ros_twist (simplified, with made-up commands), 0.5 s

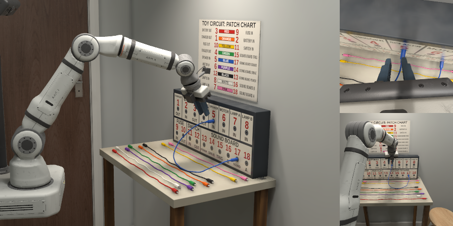R 730 90 204, 41 28 -87, 57 -82 0, 22. Base. Camera 327 -1771 592, 14 97 -20, 99 -14 1

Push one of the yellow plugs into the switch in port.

twist: {linear: {x: -0.071, y: 0.091, z: 0.008}, angular: {x: 0.01, y: 0.01, z: 0.69}}
gripper: {position: 0.022}
cmd_vel: {linear: {x: 0.000, y: 0.000}, angular: {z: 0.000}}
